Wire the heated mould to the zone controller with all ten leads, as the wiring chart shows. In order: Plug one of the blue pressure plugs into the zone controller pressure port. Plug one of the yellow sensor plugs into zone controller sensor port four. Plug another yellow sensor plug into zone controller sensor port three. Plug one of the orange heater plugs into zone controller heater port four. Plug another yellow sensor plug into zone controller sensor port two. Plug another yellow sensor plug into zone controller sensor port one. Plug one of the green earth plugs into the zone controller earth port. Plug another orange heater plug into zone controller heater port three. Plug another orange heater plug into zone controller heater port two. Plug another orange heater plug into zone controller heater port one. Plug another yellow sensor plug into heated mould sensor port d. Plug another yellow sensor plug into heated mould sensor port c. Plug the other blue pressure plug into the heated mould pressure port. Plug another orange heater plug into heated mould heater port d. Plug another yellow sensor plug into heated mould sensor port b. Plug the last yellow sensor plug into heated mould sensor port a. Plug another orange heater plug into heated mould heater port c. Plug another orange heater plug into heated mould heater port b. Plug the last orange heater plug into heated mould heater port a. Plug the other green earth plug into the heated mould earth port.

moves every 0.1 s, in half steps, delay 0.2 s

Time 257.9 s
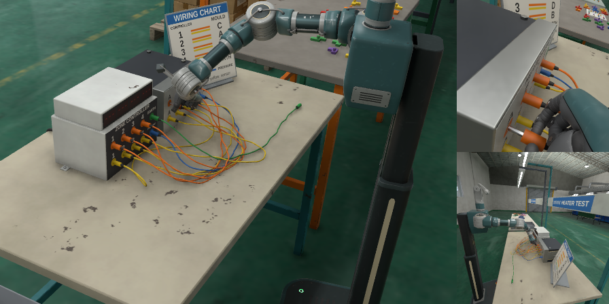C532 R471752714467592519542496591002t518535605i518558608m507545563r490543556l478542551e538672720

R467500501500500500500
R462500504t503522488i505476484
R462500504
R474498499
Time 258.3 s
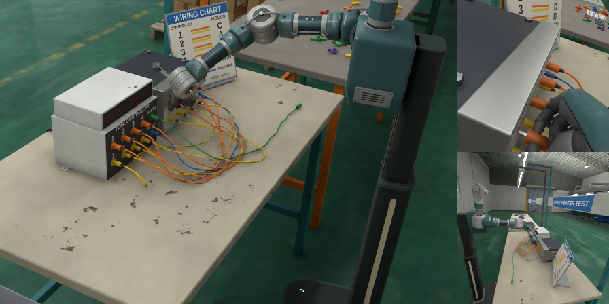C532 R466752716467592520543496590001t518536604i518559608m507545563r490543556l478542551e537675715

R484500497
R494498500t505519489i506474481
R502498504
R503498503
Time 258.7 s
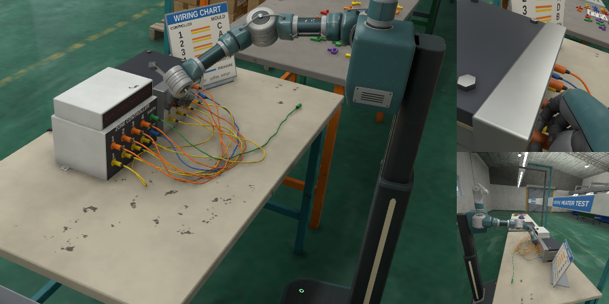C532 R465752716467592519543497590000t516538603i518561610m507545562r490543556l478542551e537675715

hold
hold
R501498499t503515492i505479487
R505498497t501505498i502492497
R505498497t500499500i500500501
